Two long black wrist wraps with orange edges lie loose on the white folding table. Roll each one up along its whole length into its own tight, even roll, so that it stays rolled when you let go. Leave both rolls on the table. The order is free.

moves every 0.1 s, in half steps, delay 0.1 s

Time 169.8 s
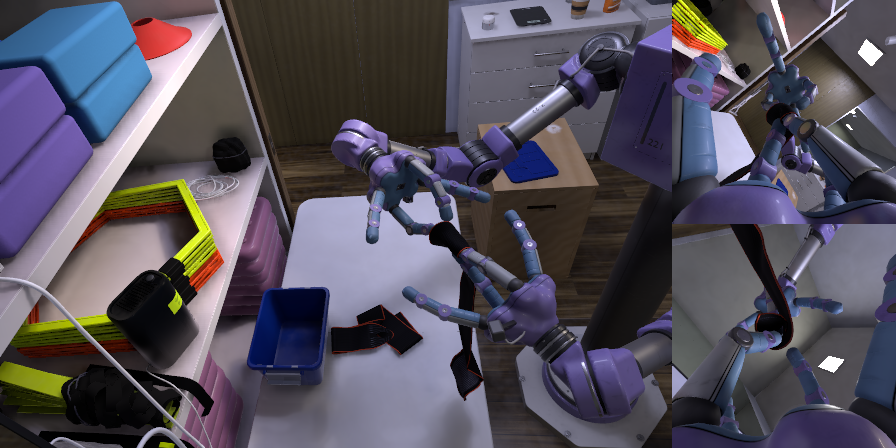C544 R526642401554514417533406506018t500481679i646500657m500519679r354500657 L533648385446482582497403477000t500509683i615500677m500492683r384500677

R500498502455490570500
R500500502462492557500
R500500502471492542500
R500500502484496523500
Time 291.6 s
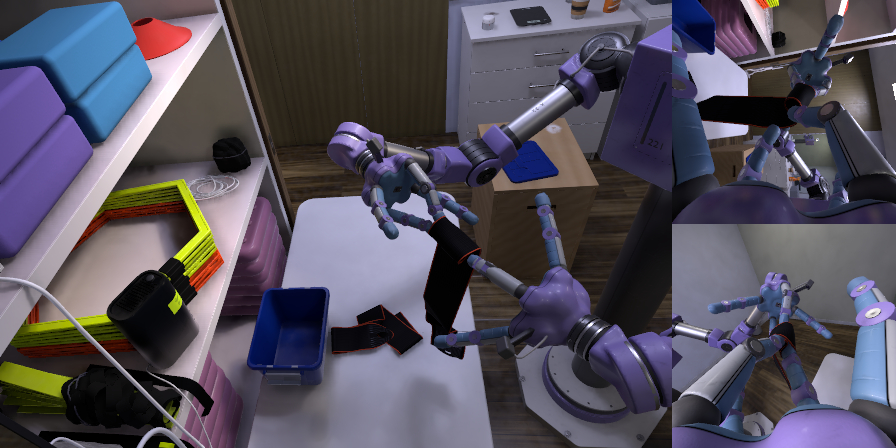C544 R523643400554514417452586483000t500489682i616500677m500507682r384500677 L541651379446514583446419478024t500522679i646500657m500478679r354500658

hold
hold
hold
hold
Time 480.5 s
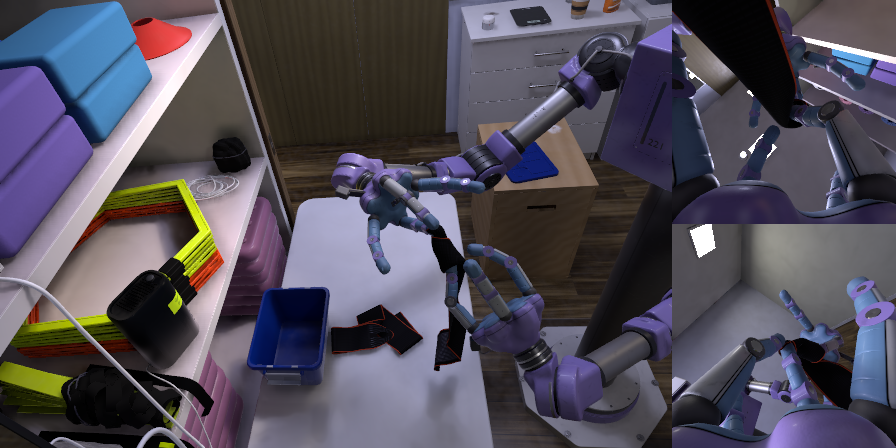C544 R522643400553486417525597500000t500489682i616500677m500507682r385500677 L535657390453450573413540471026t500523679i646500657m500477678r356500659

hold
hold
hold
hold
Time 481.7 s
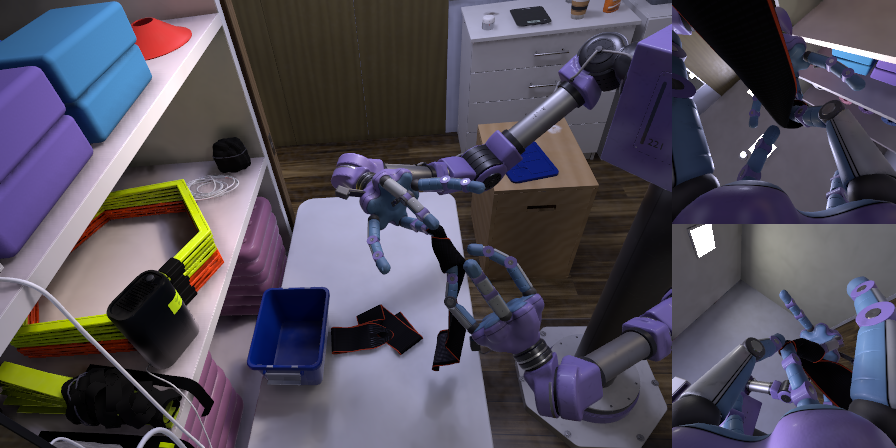C544 R522643400553486417525597500000t500489682i616500677m500507682r385500677 L535657390453450573413540471025t500522678i646500657m500477678r356500659

hold
hold
hold
hold
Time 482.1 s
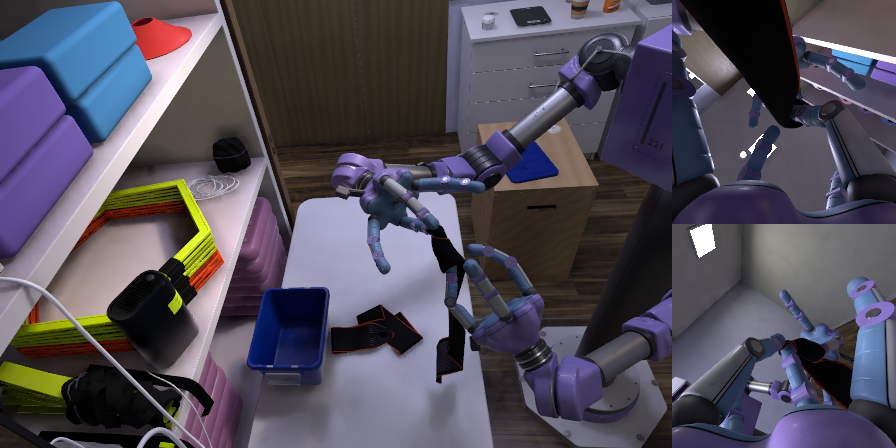C544 R522643400553486417525597500000t500489682i616500677m500507682r385500677 L535657390453450573413540471026t500523679i646500657m500477678r356500659

Lt500499500
hold
hold
hold
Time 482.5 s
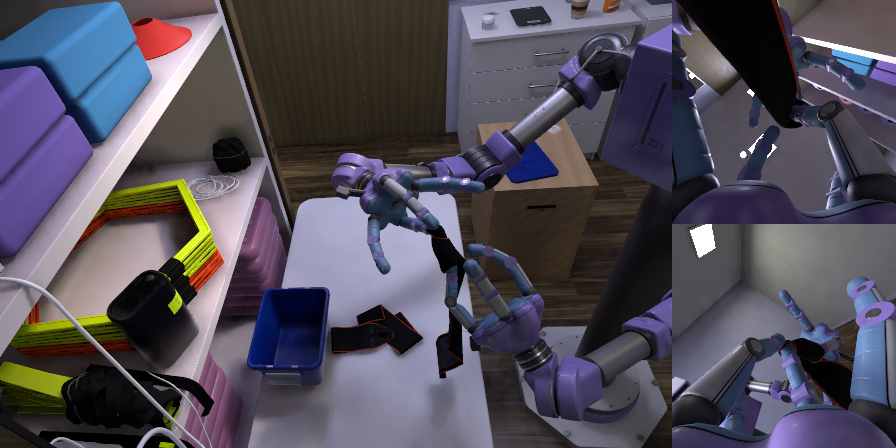C544 R522643400553486417525597500000t500489682i616500677m500507682r385500677 L535657390453450573413540471026t500523679i646500657m500477678r356500659

hold
hold
hold
hold
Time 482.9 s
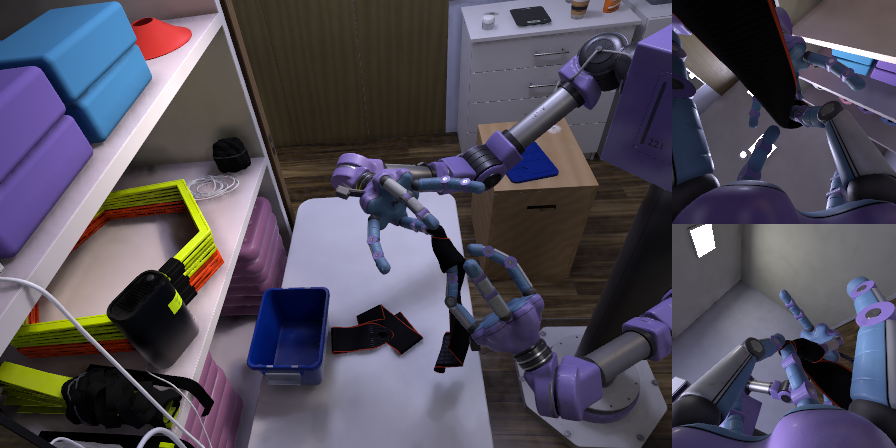C544 R522643400553486417525597500000t500489682i616500677m500507682r385500677 L535657390453450573413540471025t500522679i646500657m500477678r356500659

Lt500500499
hold
hold
hold
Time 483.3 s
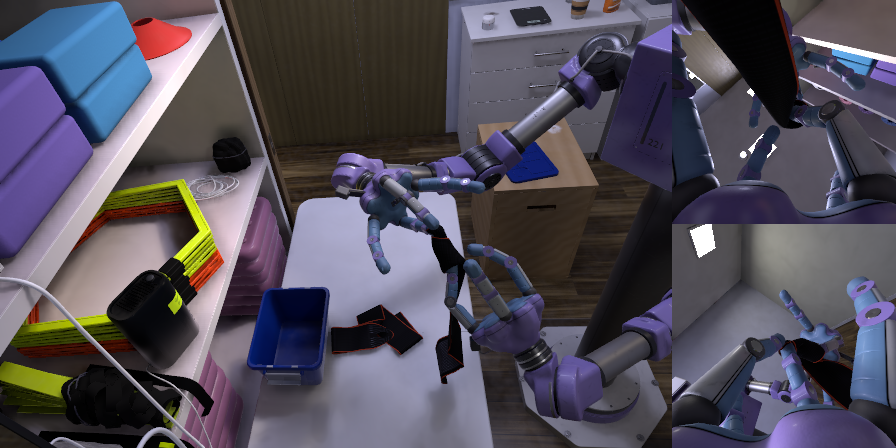C544 R522643400553486417525597500000t500489682i616500677m500507682r385500677 L535657390453450573413540471025t500522678i646500657m500477678r356500659

hold
Lt500501501
hold
hold
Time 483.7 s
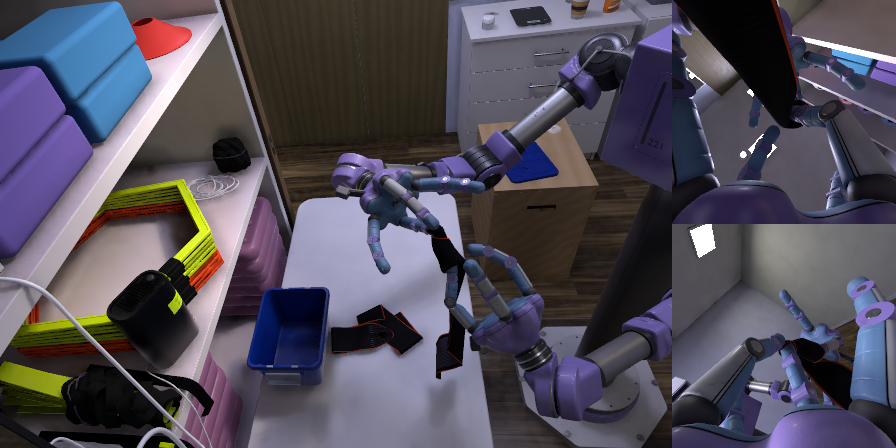C544 R522643400553486417525597500000t500489682i616500677m500507682r385500677 L535657390453450573413540471026t500523678i646500657m500477678r356500659

hold
hold
Lt500499500
hold
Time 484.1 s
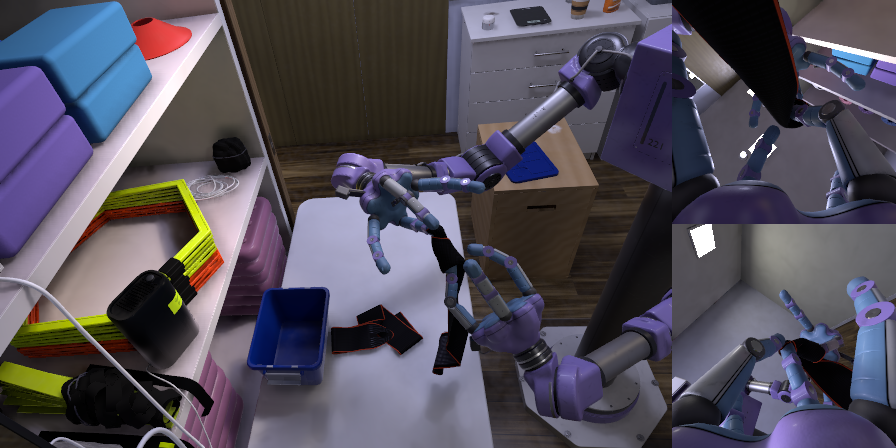C544 R522643400553486417525597500000t500489682i616500677m500507682r385500677 L535657390453450573413540471026t500523679i646500657m500477678r356500659

hold
hold
Lr497500497
hold
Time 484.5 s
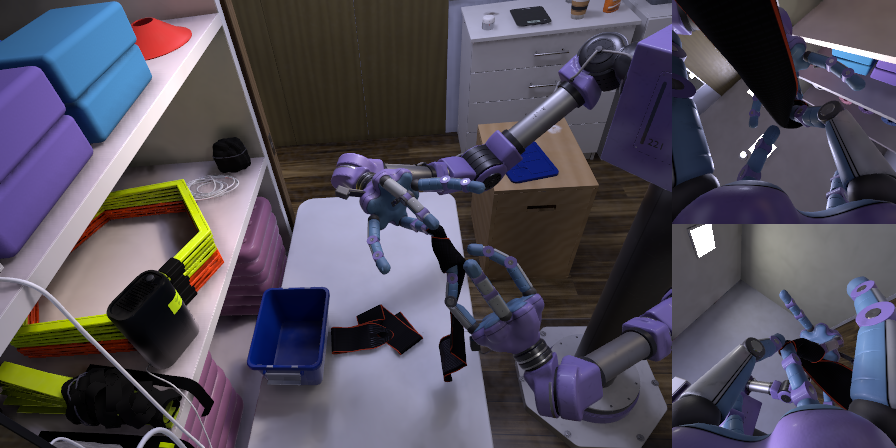C544 R522643400553486417525597500000t500489682i616500677m500507682r385500677 L535657390453450573413540471026t500523679i646500657m500477678r356500659

hold
hold
hold
hold
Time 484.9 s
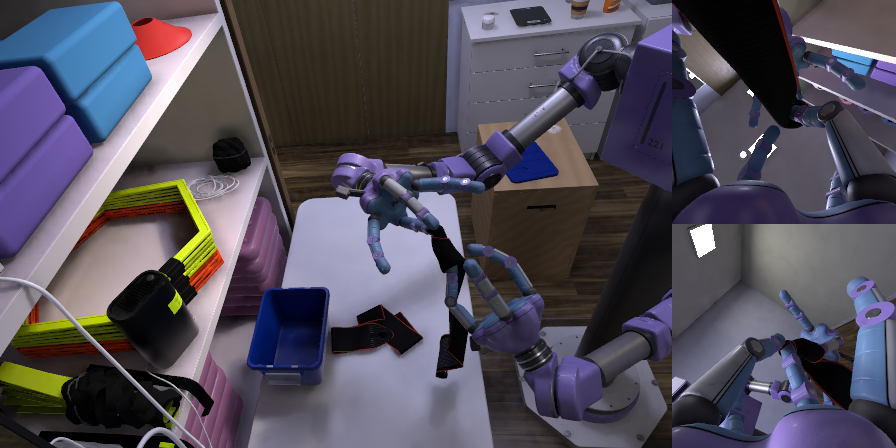C544 R522643400553486417525597500000t500489682i616500677m500507682r385500677 L535657390453450573413540471026t500523679i646500657m500477678r356500660

hold
hold
hold
hold
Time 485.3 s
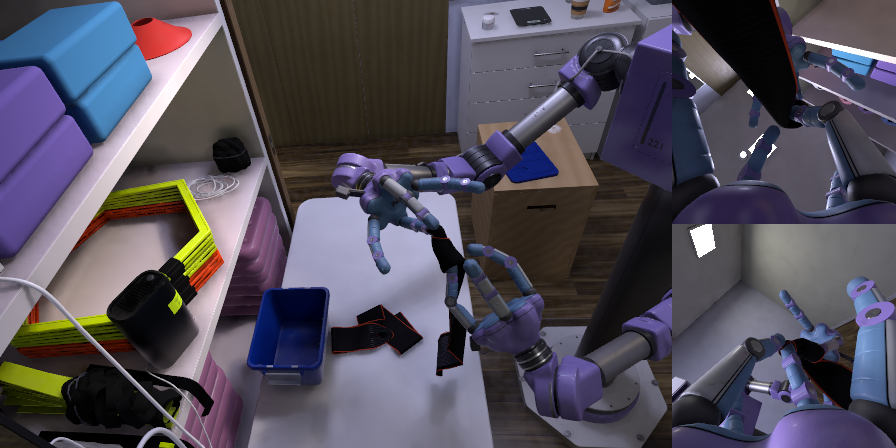C544 R522643400553486417525597500000t500489682i616500677m500507682r385500677 L535657390453450573413540471026t500523679i646500657m500477678r356500660

hold
Lt500500499
hold
hold
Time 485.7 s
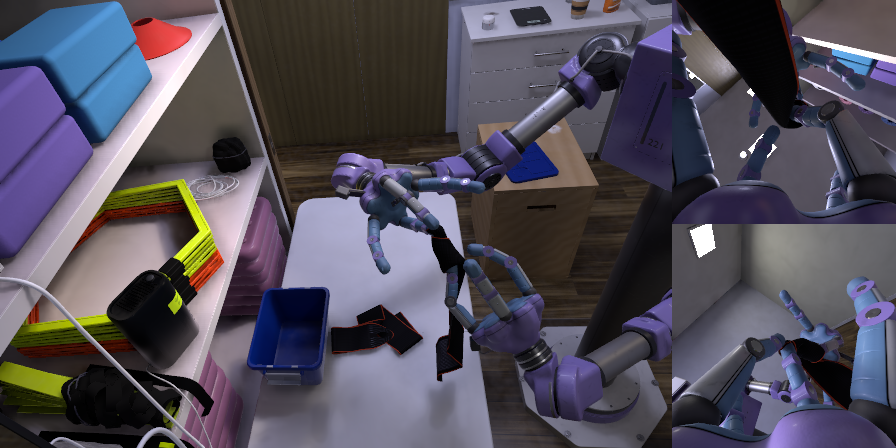C544 R522643400553486417525597500000t500489682i616500677m500507682r385500677 L535657390453450573413540471025t500522679i646500657m500477678r356500660

hold
L502494498494498496500
L506488496488498495500t500501501
L507482491479498492500
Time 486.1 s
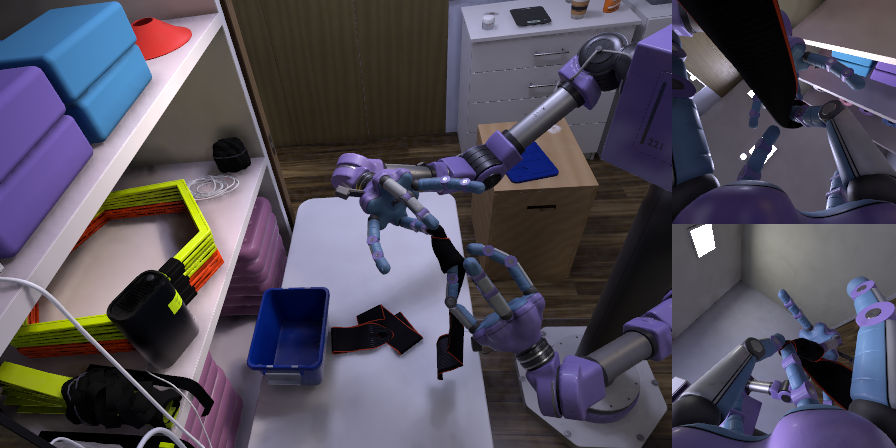C544 R522643400553486417525597500000t500489682i616500677m500507682r385500677 L535657390452453574414541469026t500523678i646500657m500477678r356500660

L507478489475498490500
L507474489473498488500
L505474492471498488500t500499500
L506474494471498488500
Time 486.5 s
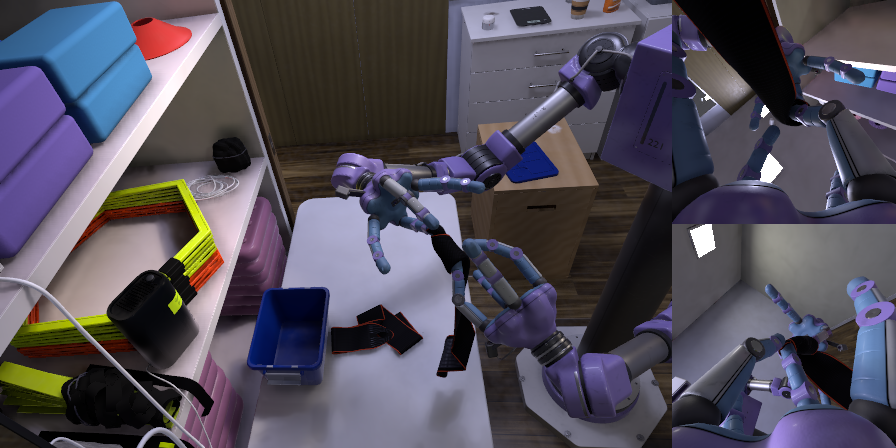C544 R522643400553486417525597500000t500489682i616500677m500507682r385500677 L537653388448471580417541461027t500524679i646500657m500477678r356500660

L504474496471500488500
L502474498471500488500
L502472498471500490500
L502472500471500490500
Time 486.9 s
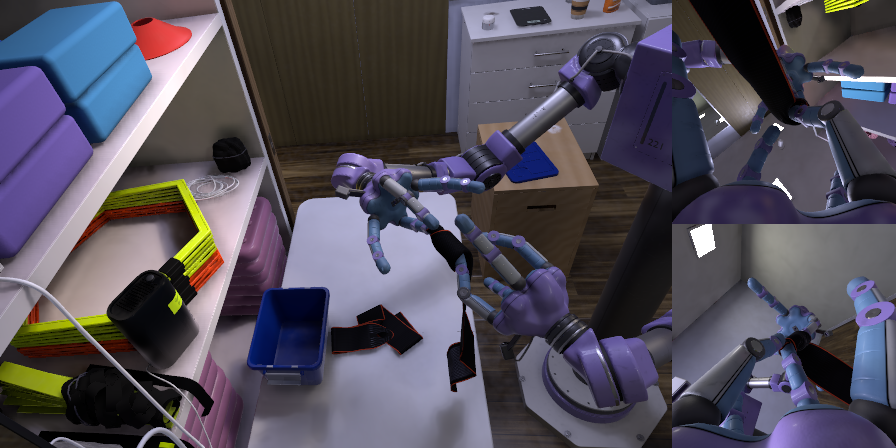C544 R522643400553486417525597500000t500489682i616500677m500507682r385500677 L537648387446493584421538452026t500523679i646500657m500477678r356500660

L500474500473500490500
L498478502477500490500
L498484502483500493500
L500492502492500497500
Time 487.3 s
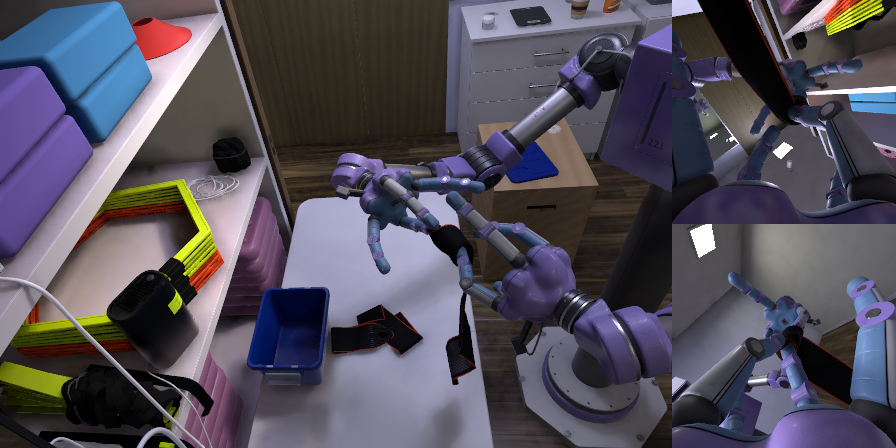C544 R522643400553486417525597500000t500489682i616500677m500507682r385500677 L538644387446512583424534445026t500523679i646500657m500477678r356500660

L500498500
hold
hold
hold
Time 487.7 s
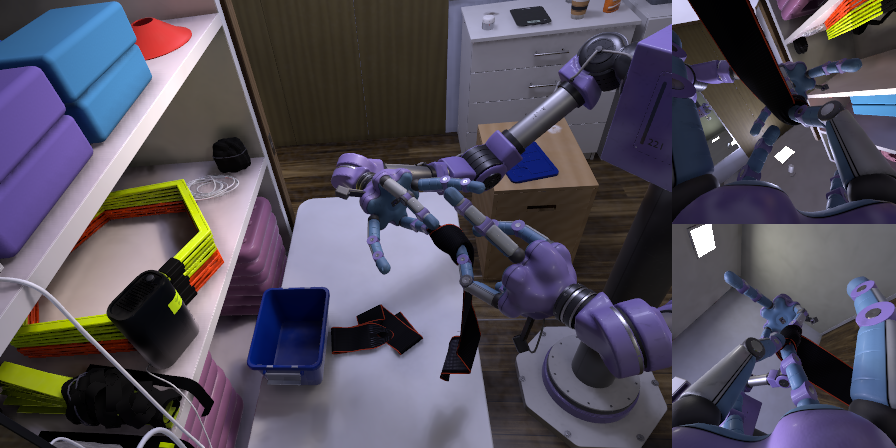C544 R522643400553486417525597500000t500489682i616500677m500507682r385500677 L537643387446514583424534445026t500523679i646500657m500477678r356500660

hold
hold
hold
hold
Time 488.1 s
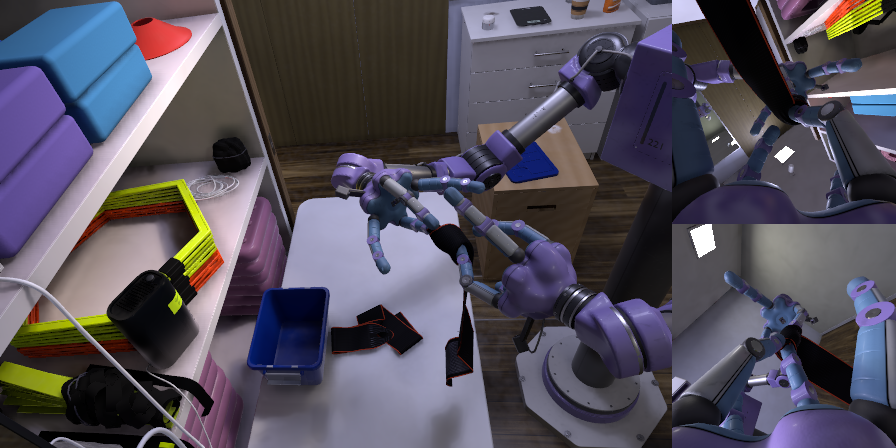C544 R522643400553486417525597500000t500489682i616500677m500507682r385500677 L537643387446514583424534445026t500523679i646500657m500477678r356500660

hold
hold
Lt500500499
hold
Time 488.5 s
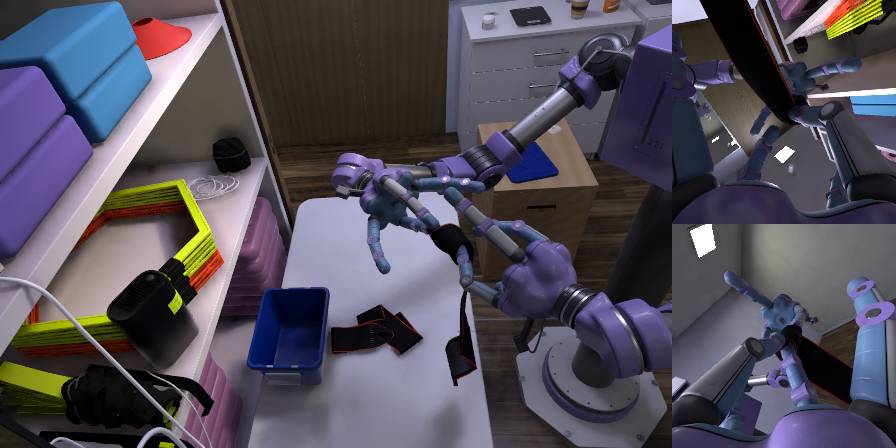C544 R522643400553486417525597500000t500489682i616500677m500507682r385500677 L537643387446514583424534445026t500523679i646500657m500477678r356500660

hold
hold
hold
Lt500500501
